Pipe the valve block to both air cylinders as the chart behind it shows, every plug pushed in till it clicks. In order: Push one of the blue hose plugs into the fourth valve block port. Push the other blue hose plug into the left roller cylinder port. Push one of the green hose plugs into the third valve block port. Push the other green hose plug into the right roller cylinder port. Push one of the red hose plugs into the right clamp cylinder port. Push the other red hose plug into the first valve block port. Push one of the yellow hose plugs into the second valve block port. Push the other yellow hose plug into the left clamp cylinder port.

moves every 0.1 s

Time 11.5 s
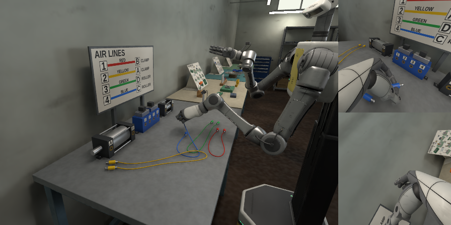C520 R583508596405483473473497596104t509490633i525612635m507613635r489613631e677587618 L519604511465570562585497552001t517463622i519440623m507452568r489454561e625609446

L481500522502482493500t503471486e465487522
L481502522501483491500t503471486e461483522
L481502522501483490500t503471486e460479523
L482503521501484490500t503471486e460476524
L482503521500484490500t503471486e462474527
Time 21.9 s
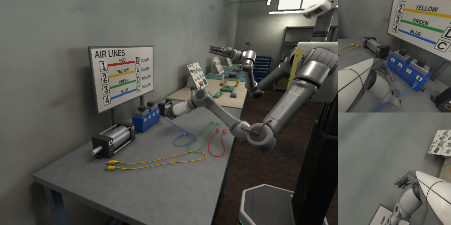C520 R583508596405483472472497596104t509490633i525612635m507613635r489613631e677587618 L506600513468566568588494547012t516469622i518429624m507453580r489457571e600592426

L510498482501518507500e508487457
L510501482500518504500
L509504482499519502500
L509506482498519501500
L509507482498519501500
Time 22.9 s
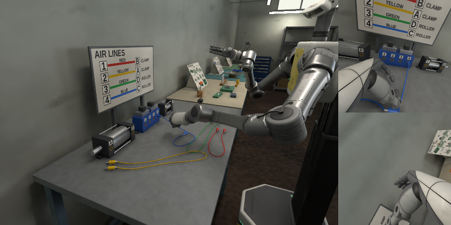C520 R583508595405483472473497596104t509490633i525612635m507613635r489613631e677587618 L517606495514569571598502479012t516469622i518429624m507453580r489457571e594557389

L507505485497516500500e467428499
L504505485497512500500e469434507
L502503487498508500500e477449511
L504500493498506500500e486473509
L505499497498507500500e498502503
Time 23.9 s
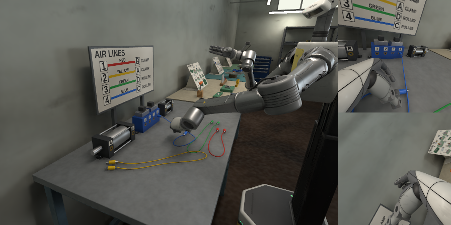C520 R583508595405483472473497596104t509490633i525612635m507613635r489613631e677587618 L522610486534573560587500451012t516469622i518429624m507453580r489457571e584535389

L501498500500500500500
hold
hold
hold
L501499501
L501499502
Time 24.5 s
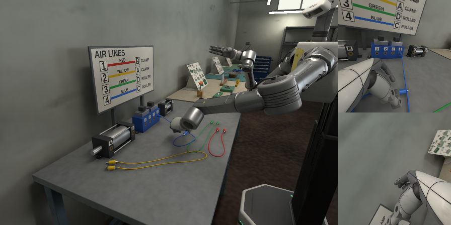C520 R583508595405483472473497596104t509490633i525612635m507613635r489613631e677587618 L522610486534573560587500451012t516469622i518429624m507453580r489457571e584535389

hold
hold
L504503507500501500500
L507508512500502500500
L509511514500502500500
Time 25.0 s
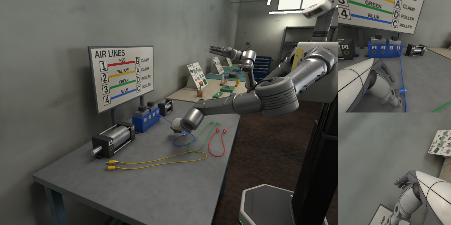C520 R583508595405483472473497596104t509490633i525612635m507613635r489613631e677587618 L523613489535573559586500449012t516469622i518429624m507453580r489457571e584537390

L509511513500502500500
L507510510
L506510507500501500500
L504509505
L502508502
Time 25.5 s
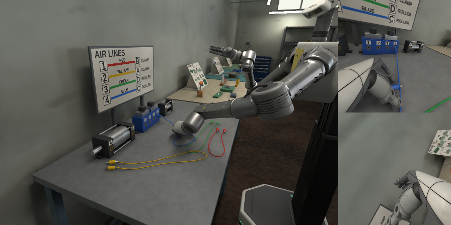C520 R583508595405483472473497596104t509490633i525612635m507613635r489613631e677587618 L526619493537572558585500447012t516469622i518429624m507453580r489457571e583541393

L501506501
L501505501
hold
L502500500
hold
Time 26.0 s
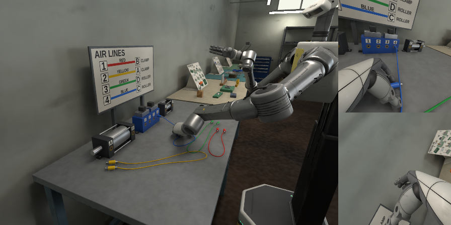C520 R583508595405483472473497596104t509490633i525612635m507613635r489613631e677587618 L526621493536573558585500447012t516469622i518429624m507453580r489457571e583543394

hold
hold
Lt500499500r501500500e505513500
Le510521498
Le512525499
Lt500498500i500503500e510522500
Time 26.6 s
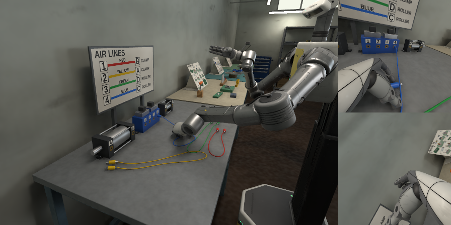C520 R583508595405483472472497596104t509490633i525612635m507613635r489613631e677587618 L526621493536573558585500447011t517469622i518429624m507453580r490457571e586549393

L501500500t501496500i501505500
L500500499t501496500i501505500e504510502
Lt501496500i501505500r499500500
L501500499t500496500i500505500
L501500499t501496500i500505500
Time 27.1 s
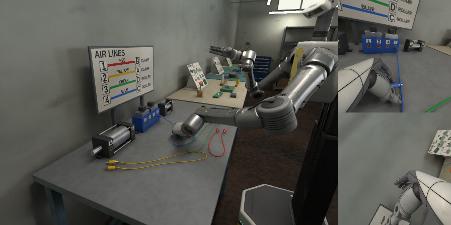C520 R583508595405483472472497596104t509490633i525612635m507613635r489613631e677587618 L525621493536573558585500447003t517464622i519436624m507453580r489457571e588553393

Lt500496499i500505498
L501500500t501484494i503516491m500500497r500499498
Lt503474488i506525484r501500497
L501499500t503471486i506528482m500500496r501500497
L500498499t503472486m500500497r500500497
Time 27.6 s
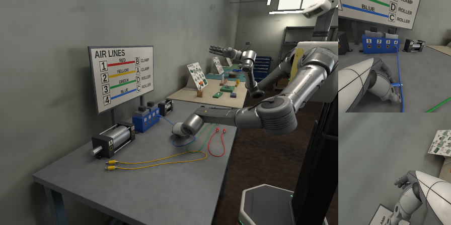C520 R583508595405483472473497596104t509490633i525612635m507613635r489613631e677587618 L525621492536573558585500447000t518462622i519438623m507453576r489456568e588553393

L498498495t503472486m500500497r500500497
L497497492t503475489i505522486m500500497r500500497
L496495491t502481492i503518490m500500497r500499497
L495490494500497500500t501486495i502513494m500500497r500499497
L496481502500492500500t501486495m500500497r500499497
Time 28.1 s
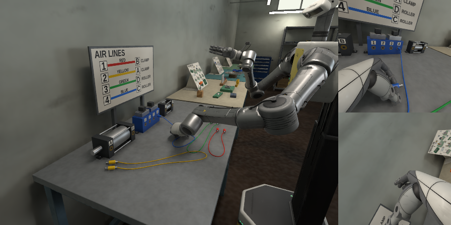C520 R583508595405483472473497596104t509490633i525612635m507613635r489613631e677587618 L522618489535572560587500450000t518462622i519439623m507453572r489455563e589552391

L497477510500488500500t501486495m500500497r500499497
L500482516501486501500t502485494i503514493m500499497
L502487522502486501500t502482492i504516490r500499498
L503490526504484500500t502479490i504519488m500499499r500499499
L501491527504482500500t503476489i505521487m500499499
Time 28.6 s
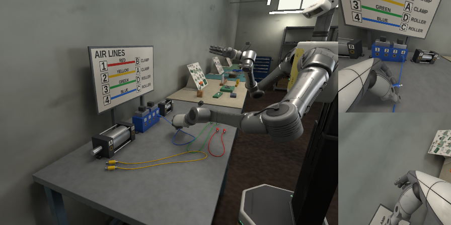C520 R583508595405483472472497596104t509490633i525612635m507613635r489613631e677587618 L521610500518571568597500475000t518462623i519439623m507452568r489454560e593558391

L500492526504480501500t503474487i505523485
L500492526503480501500t504471485i506526482e522558535
L500493527503480500500t504471485
L500493528503481500500t504471485
L500493528503481500500t504471485
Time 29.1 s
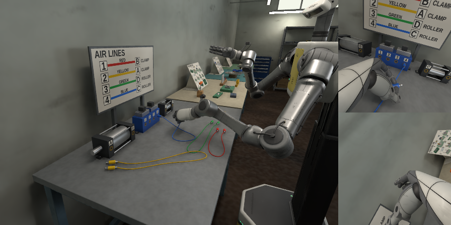C520 R583508595405483472473497596104t509490633i525612635m507613635r489613631e677587618 L519606514493567574600500509000t518462623i519439623m507451568r489454560e604587409

L500493528503480500500t504471485
L500495528502481499500t504471485
L500497529502481497500t504471485
L499501530501481495500t504471485e502514558
L499503531501482494500t504471485e498508557
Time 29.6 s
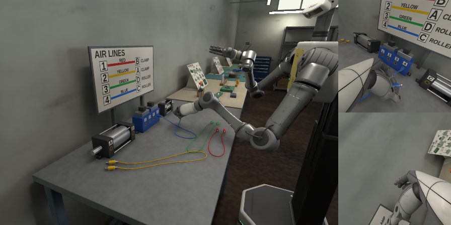C520 R583508596405483473473497596104t509490633i525612635m507613635r489613631e677587618 L518604529471565570590494542000t518462623i519439623m507451568r489454560e609600437

L499504531501482493500t504471485e498504557
L499504531501482493500t504471485e497499557
L499503531500482493500t504471485e489492549
L500504531500482493500t504471485e481485541
L499504530501482493500t504471485e477480537
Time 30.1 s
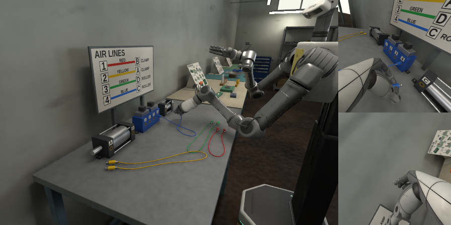C520 R583508596405483473473497596104t509490633i525612635m507613635r489613631e677587618 L517606545458568560570483569000t518462623i519439623m507451568r489454560e605598463

L498503530501483493500t504471485e477476538
L496503529501483493500t504471485e483476544
L493504527501483494500t504471485e490476550
L487506522500485496500t504471485e493475545
L483508515500488498500t504471485
